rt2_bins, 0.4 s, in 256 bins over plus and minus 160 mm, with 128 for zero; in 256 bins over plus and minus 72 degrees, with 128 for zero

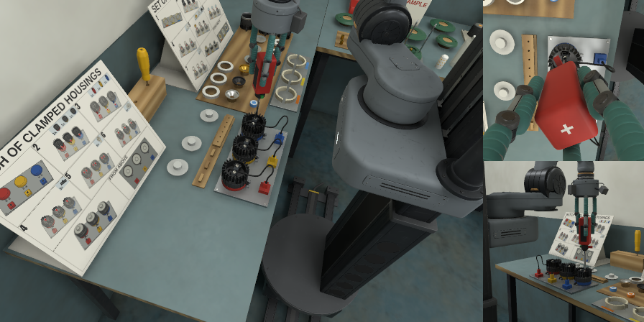R 364 -89 1026, 1 0 -100, -71 -71 0, 47. Base. Camera 275 607 1521, 10 -62 -78, -96 -27 10

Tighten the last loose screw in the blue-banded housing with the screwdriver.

0 128 128 128 128 128 128 188 128 128 128
